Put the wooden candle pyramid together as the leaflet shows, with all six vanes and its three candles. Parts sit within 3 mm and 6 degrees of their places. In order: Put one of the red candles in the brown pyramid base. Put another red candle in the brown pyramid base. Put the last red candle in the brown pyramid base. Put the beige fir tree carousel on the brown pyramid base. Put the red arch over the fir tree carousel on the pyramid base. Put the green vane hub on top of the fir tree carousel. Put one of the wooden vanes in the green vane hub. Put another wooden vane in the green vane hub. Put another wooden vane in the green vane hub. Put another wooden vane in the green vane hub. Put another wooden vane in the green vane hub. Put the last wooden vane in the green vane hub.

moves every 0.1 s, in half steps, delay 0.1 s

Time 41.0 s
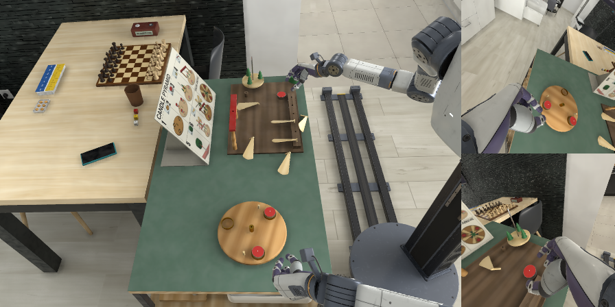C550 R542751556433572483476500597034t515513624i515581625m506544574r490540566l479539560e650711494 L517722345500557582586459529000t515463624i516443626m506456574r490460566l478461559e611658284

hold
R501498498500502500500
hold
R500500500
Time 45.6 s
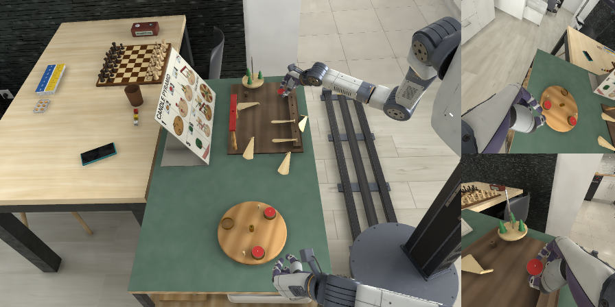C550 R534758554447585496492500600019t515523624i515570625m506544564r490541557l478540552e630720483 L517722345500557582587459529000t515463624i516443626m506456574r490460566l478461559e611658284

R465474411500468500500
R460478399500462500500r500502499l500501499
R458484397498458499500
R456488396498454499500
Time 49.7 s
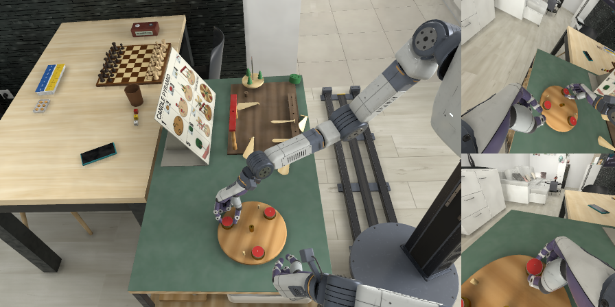C550 R475762399494585448401500511019t516523625i515571625m506545563r490543556l478542550e577713456 L517722345500557582586459529000t515463624i516443626m506456574r490460566l478461559e611658284

Rt500499500i500501500
R500498500t500496500i500503500
R500494500t500495500i500504500
R500478506t500490500i500509500m500499505r500498503l500498504
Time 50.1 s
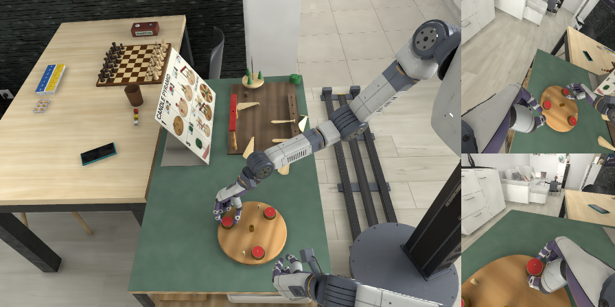C550 R475762399494585448401500511022t516522625i515573625m506545563r490543556l478542550e577713456 L517722345500557582586459529000t515463624i516443626m506456574r490460566l478461559e611658284

R501458513t499493500i500506500m500499506r500499503l500499503
R503448518m500500506r500498506l501498506
R505446526498502501500m500500506r500499503l501499503
R511450549494506500500m500500505
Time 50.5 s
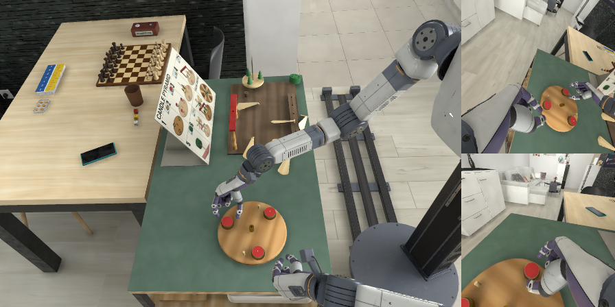C550 R476754401494585448401500511034t515513625i515580625m506544568r490542560l478540554e578713459 L517722345500557582587459529000t515463624i516443626m506456574r490460566l478461559e611658284

R519456574491510502500m500499504r500500502l500500502
R526460592489514503500m500500502l500500503
R529464604485516502500r500500502l500500502
R530468608485516502500r500500502l501500502
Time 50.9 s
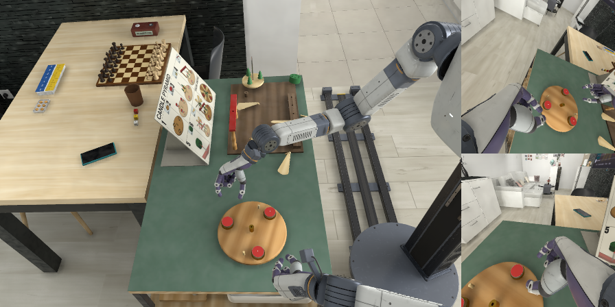C550 R479744416488582443402499519034t515513625i515580625m506543574r490541563l478539558e585716470 L517722345500557582586459529000t515463624i516443626m506456574r490460566l478461559e611658284

R531470611484518504500r500500502
R532472609484520506500
R530474608484522506500r500499501
R530476608484522506500
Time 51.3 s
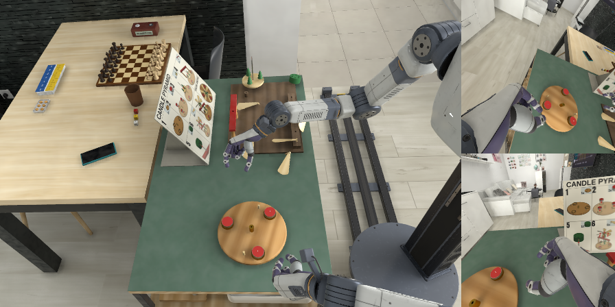C550 R486737440478574436405499532034t515513625i515580625m506544574r490541565l479539560e599717484 L517722345500557582586459529000t515463624i516443626m506456574r490460566l478461559e611658284

R531478611481522507500
R531480611483522510500
R531480611483524510500
R530480608483524510500
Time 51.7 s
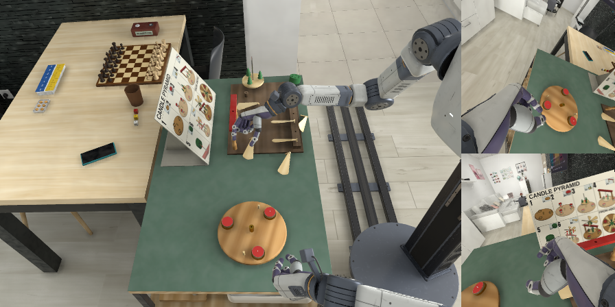C550 R492731464462563433412499548034t515513625i515580625m506544574r490540566l479539560e613716493 L517722345500557582586459529000t515463624i516443626m506456574r490460566l478461559e611658284

R530482608482524512500
R531484611484526512500
R531486611486526513500
R529486610486526515500
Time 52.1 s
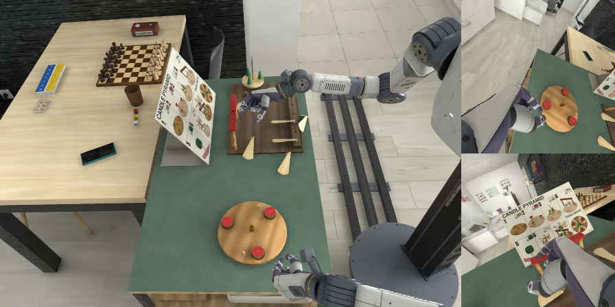C550 R498726488445551434423500564034t515513625i515580625m506544574r490540566l479539560e625714498 L517722345500557582586459529000t515463624i516443626m506456574r490460566l478461559e611658284

R530488608486524515500
R529490610486524515500
R527490609487526515500
R527492611487526515500
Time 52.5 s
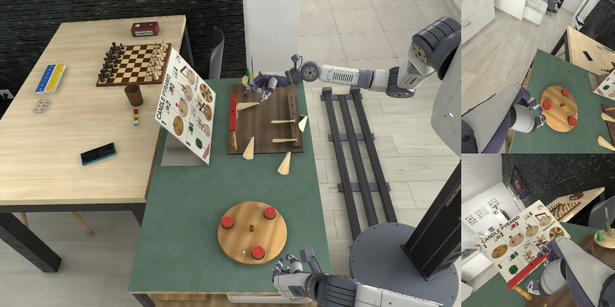C550 R504723512429537441436500577034t515513625i515580625m506544574r490540566l479539560e633711501 L517722345500557582586459529000t515463624i516443626m506456574r490460566l478461559e611658284

R525494609489524518500
R525496611491524516500
R524498613491522516500
R523502610491522516500
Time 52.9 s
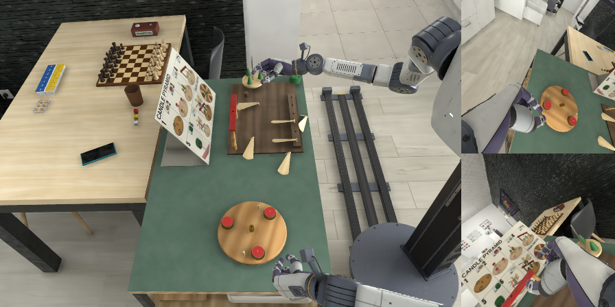C550 R509721538415523453452500587034t515513625i515580625m506544574r490540566l479539560e636710503 L517722345500557582587459529000t515463624i516443626m506456574r490460566l478461559e611658284

R521508612494522515500
R515514608494520513500
R512520605494518513500
R506532595497516512500
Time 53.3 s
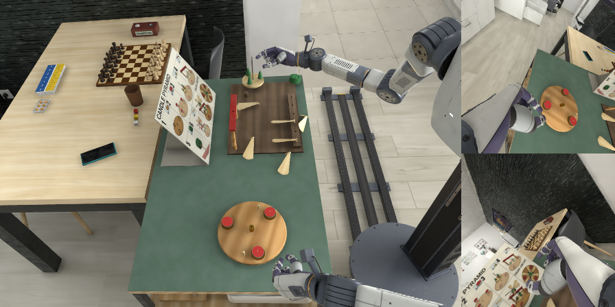C550 R513721562407511466465500594034t515513625i515580625m506544574r490540566l479539560e624714498 L517722345499557582586459529000t515463624i516443626m506456574r490460566l478461559e611658284

R498540574497514510500
R488546549498510508500
R484546527498508506500
R489530511499506502500
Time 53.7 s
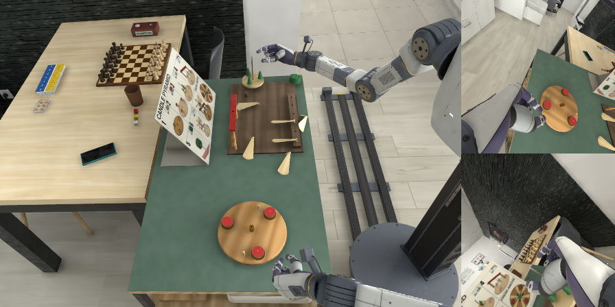C550 R513729579403502474474500597034t515513625i515580625m506544574r490540566l479539560e606711500 L517722345500557582586459529000t515463624i516443626m506456574r490460566l478461559e611658284

hold
hold
hold
hold
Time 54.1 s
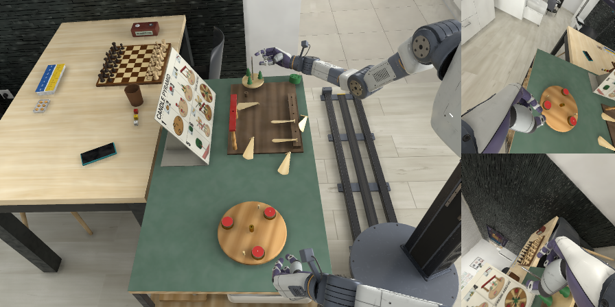C550 R511733581403501477477500597034t515513625i515580625m506544574r490540566l479539560e601709501 L517722345500557582586459529000t515463624i516443626m506456574r490460566l478461559e611658284

Rt500498501i500504501
Rt500490501i500512501
Rt500482500i500519500
Rt500479498i500519498
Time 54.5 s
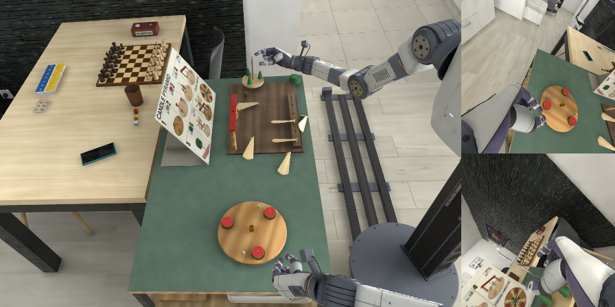C550 R511733581403501477477500597040t515509625i515586626m506544574r490540566l479539560e602709501 L517722345500557582586459529000t515463624i516443626m506456574r490460566l478461559e611658284

Rt500485497i500513497
hold
Rt500497499
hold
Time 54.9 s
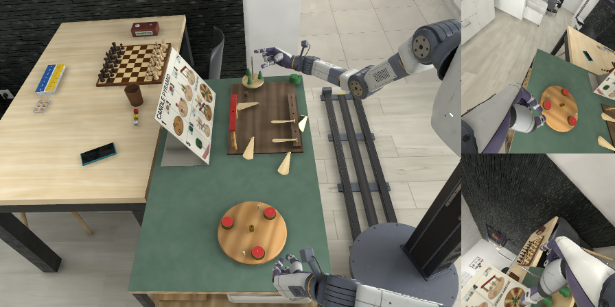C550 R511733581403501477477500597070t515489623i515605624m506544574r490540566l479539560e602709501 L517722345500557582586459529000t515463624i516443626m506456574r490460566l478461559e611658284

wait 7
Rt500505501i500498501
R500498500t500516501i500488501
Rt500516499
R498500499t500513495i500488497
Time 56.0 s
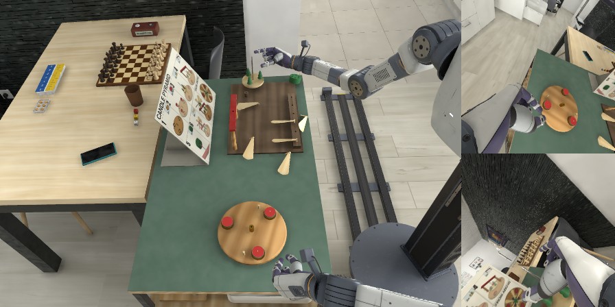C550 R511733581403501477477500597057t515498624i515596626m506544574r490540566l479539560e602709501 L517722345500557582586459529000t515463624i516443626m506456574r490460566l478461559e611658284

R483500493t500511488i500488488
R468502489t501511485i501487483
R461502489t501511488i501490487
R463500490t501512494i501490494
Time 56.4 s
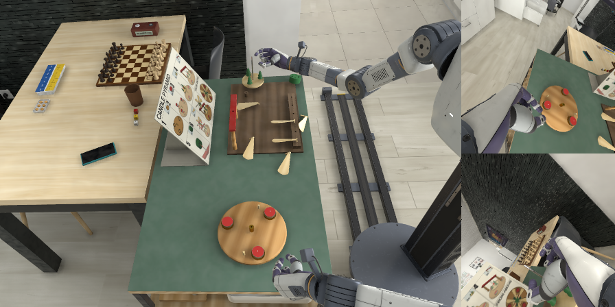C550 R507733579403501477477500597032t516514611i516579611m506544574r490540566l479539560e599709501 L517722345500557582586459529000t515463624i516443626m506456574r490460566l478461559e611658284

R469500491t501509498i501490499
R477500494t501510499i501491499
R486500498t500500499i500499499l500500499
Ri501496500l500499500
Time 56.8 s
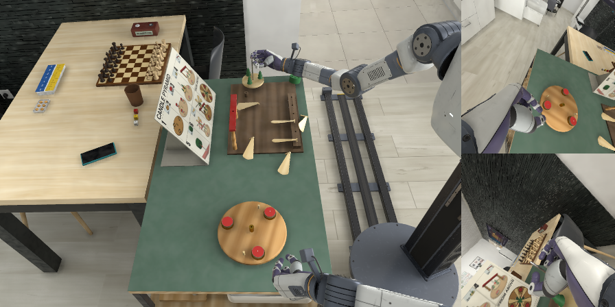C550 R501733578403501477477500597014t517526607i517568608m506544574r490540566l479539560e594707501 L517722345500557582586459529000t515463624i516443626m506456574r490460566l478461559e611658284

Rt500502500i500498500l500499500
Rt500500499i501494499m500500499r500500499l500500499
Rt501503500i500497500m500500501r500500501l500501500
Rt501504500m500500501r500500501
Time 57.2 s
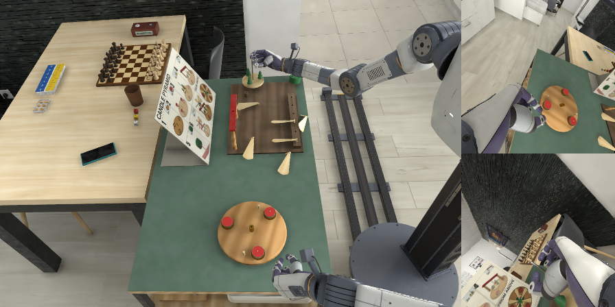C550 R500733578403501477477500597013t517526606i518564607m506544574r490540565l479539559e593706501 L517722345500557582586459529000t515463624i516443626m506456574r490460566l478461559e611658284

Rt501504501
Rt500504500i500495500
Rt500503500i501495500
Rt500503500i501495500
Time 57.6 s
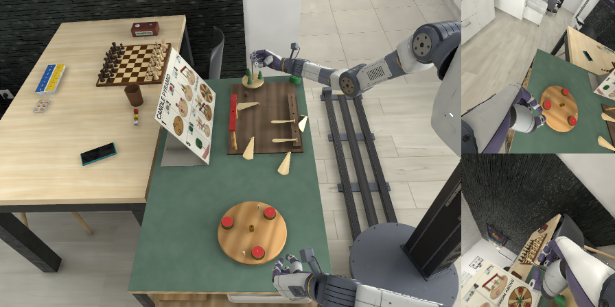C550 R500733578403501477477500597007t518530606i518561608m506544575r490540566l478539560e593706501 L517722345500557582586459529000t515463624i516443626m506456574r490460566l478461559e611658284

Rt500503500i501495500
Rt500503500i500495500
Rt500503500i500495500
Rt500503500i500495500
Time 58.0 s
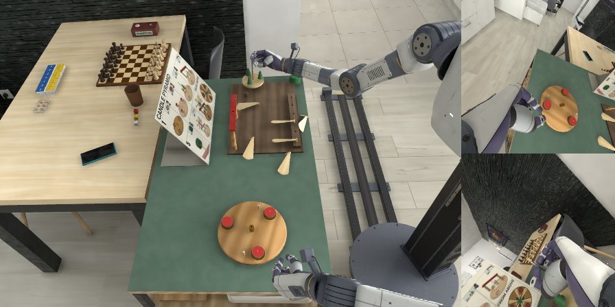C550 R500733578403501477477500597000t517534607i519555608m506544575r490540566l478539560e593706501 L517722345500557582586459529000t515463624i516443626m506456574r490460566l478461559e611658284

Rt500503500
Rt500503500
Rt500499499i500499499
Rt500501498i501496498m500500499r500500499
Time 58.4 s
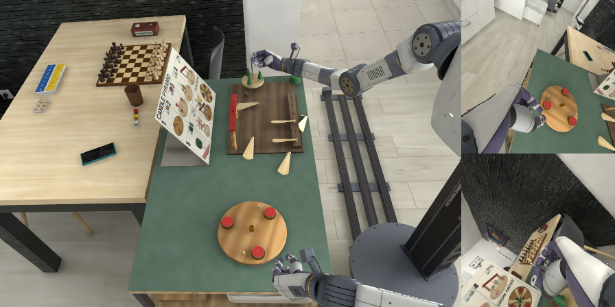C550 R500733578403501477477500597000t517537607i519552609m506544575r490540566l478539560e593706501 L517722345500557582586459529000t515463624i516443626m506456574r490460566l478461559e611658284

Rt500504497i501494496m500500497r500500497l500500497
Rt501506497i501494496l501500497
Rm500500497r500500497
Rt501507497m500500497r500500497l501501498
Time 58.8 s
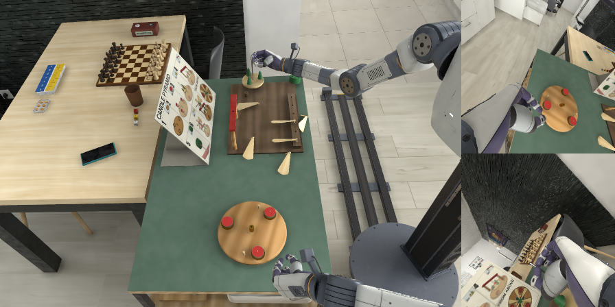C550 R500733578403501477477500597000t517536606i519551608m506544572r490540564l479539557e593706501 L517722345500557582586459529000t515463624i516443626m506456574r490460566l478461559e611658284

Ri501494497m500500497r500500497l501500498
Rm500500497r500500497l500500498
R500498500m500500497r500500497l500500498
R500482500
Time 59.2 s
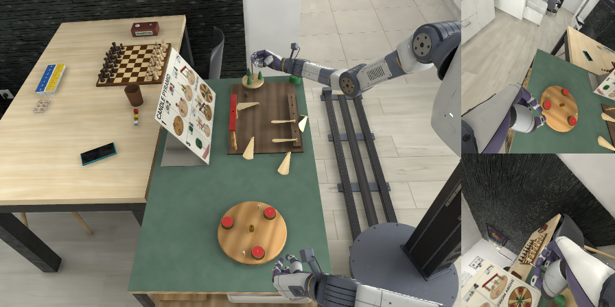C550 R500733578403501477477500597000t517536607i519551608m507544568r490540560l479540555e593706501 L517722345500557582586459529000t515463624i516443626m506456574r490460566l478461559e611658284

R502466501m500500497r500501497l500501498
R505462495
R511468489500498500500m500500497l500501498
R522474475500494500500
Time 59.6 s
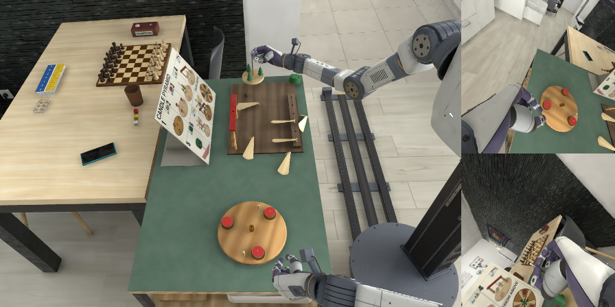C550 R501727577403501477477500597000t517536607i519551608m507544565r490541557l479541552e597709499 L517722345500557582586459529000t515463624i516443626m506456574r490460566l478461559e611658284

R532478461500492500500m500501498r500501499l500501499e568526486
R537480442500490500500
R536478425500486500500
R533480412499484502500t501507496r499502500
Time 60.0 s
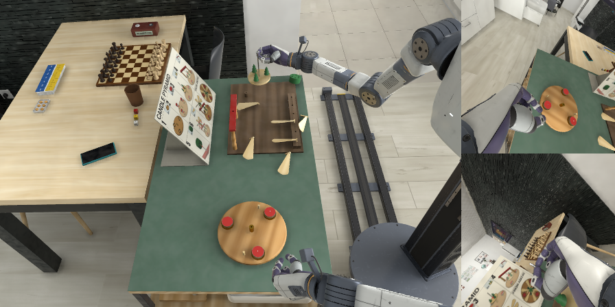C550 R508722567404502471471500596000t517536607i519551608m507545563r490541556l478542551e611714496 L517722345500557582586459529000t515463624i516443626m506456574r490460566l478461559e611658284

R528482408499482502500
R520486408499482502500
R516488407500480500500
R513488408500480500500e550502483
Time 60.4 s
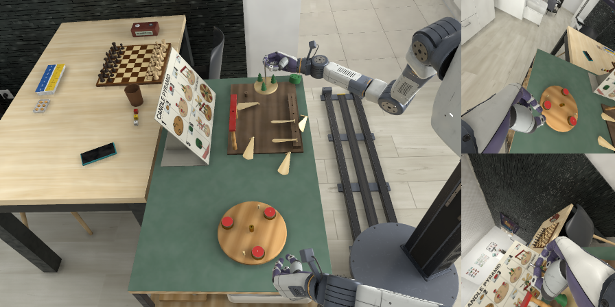C550 R514718546409501459459501591000t517536607i519551608m507545563r490543556l478542551e627718489 L517722345500557582586459529000t515463624i516443626m506456574r490460566l478461559e611658284

R512488406499478502500e546502484
R510490405499478502500e537502479
R509490403500478500500
R506490406500476500500
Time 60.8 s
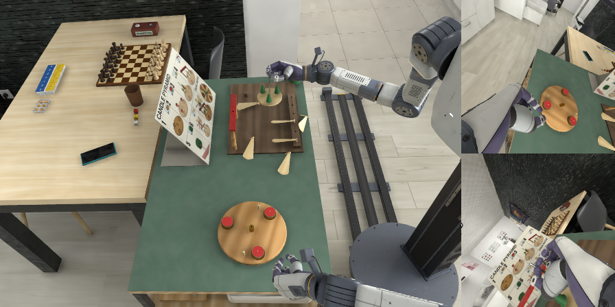C550 R517716525416501445445501584000t517536607i519551608m507545563r490543556l478542551e637719485 L517722345500557582586459529000t515463624i516443626m506456574r490460566l478461559e611658284

R503494407500476500500
R502494405500476500500
R502494405500476500500
R500492404499476502500
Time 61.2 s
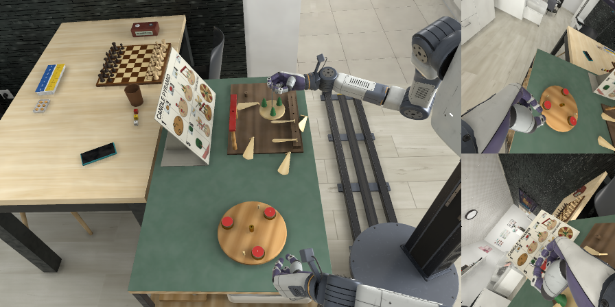C550 R518715504427501432432501573000t517536607i519551608m507545563r490543556l478542551e642719482 L517722345500557582586459529000t515463624i516443626m506456574r490460566l478461559e611658284

R497494406499476502500e512494508
R496494403500476500500e516482538
R497496406500476500500e511482543
R495496405500476500500e497492524
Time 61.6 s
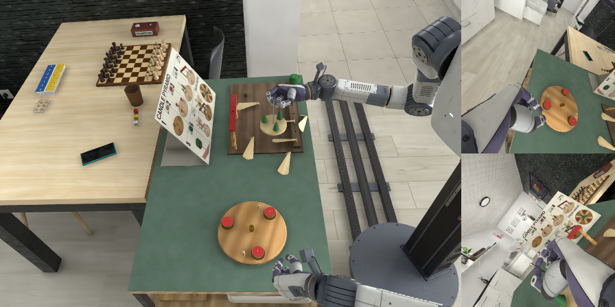C550 R518713482440501420420501560000t517536607i519551608m507545563r490543556l478542551e645717484 L517722345500557582586459529000t515463624i516443626m506456574r490460566l478461559e611658284

R494496405500478500500e487500511
R492496402500476500500
R492498404500476500500
R489498406500478500500
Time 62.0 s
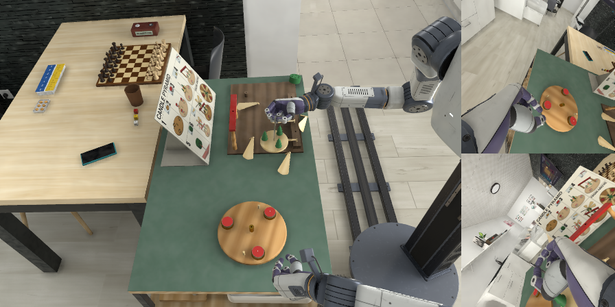C550 R517712460455500411411501545000t517536607i519551608m507545563r490543556l478542551e643717487 L517722345500557582586459529000t515463624i516443626m506456574r490460566l478461559e611658284

R487498405500478500500
R487500405500478500500
R486500403501478498500
R485500404501478498500
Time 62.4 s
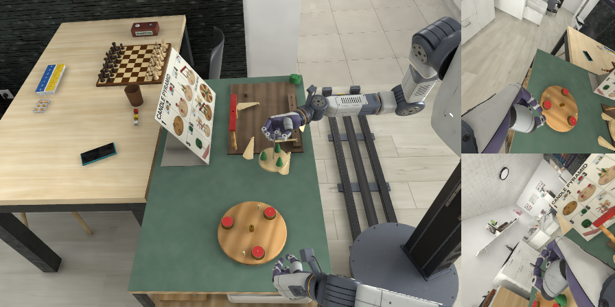C550 R515712439471500404404501529000t517536607i519551608m507545563r490543556l478542551e635719487 L517722345500557582586459529000t515463624i516443626m506456574r490460566l478461559e611658284

R483502406500480500500
R480502403500480500500
R477504404500480500500
R475506406502482501500
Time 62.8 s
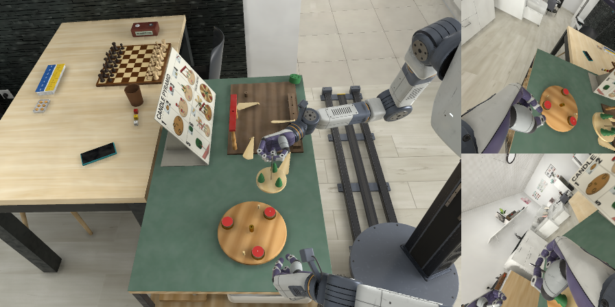C550 R512713417486500401401501514000t517536607i519551608m507545563r490543556l478542551e623721483 L517722345500557582586459529000t515463624i516443626m506456574r490460566l478461559e611658284

R472506407500482500500
R467508412500484500500
R460512420501486498500
R457514438502488499500
